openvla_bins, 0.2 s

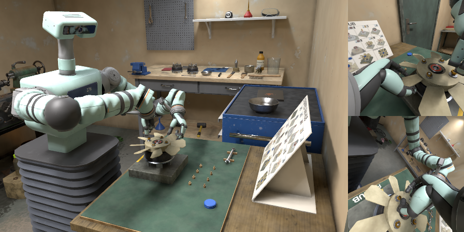R -96 73 1114, 4 94 33, 18 -33 93, 9, tips 14 24 90, 14 55 91, 6 36 62. L -4 93 1165, -43 89 -18, -70 -20 68, 19, tips 13 -17 105, 13 -61 105, 5 -36 63. Base. Camera 583, -4 -95 -32

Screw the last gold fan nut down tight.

128 129 128 128 128 128 30 128 128 128 128 128 128 128 128 128 128 128 128 128 128 128 12 128 128 127 128 127 128 128 128 128 128 128 128
